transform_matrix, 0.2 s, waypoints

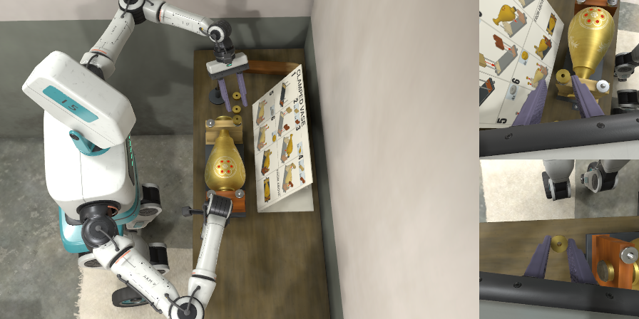R 326 -193 119, -18 7 -98, 33 94 1, 31. L 495 202 200, 11 -60 -80, -98 -19 0, 48. Base. Camera 317 -699 1769, 9 41 -91, 98 -18 2
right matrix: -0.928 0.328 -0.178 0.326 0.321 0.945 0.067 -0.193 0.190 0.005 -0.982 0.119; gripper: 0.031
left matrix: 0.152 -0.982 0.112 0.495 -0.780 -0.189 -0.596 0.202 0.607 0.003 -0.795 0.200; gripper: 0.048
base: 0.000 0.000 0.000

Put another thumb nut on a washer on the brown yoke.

right matrix: -0.927 0.328 -0.183 0.334 0.321 0.945 0.066 -0.154 0.194 0.003 -0.981 0.160; gripper: 0.000
left matrix: 0.185 -0.981 0.052 0.502 -0.924 -0.192 -0.332 0.241 0.336 0.013 -0.942 0.163
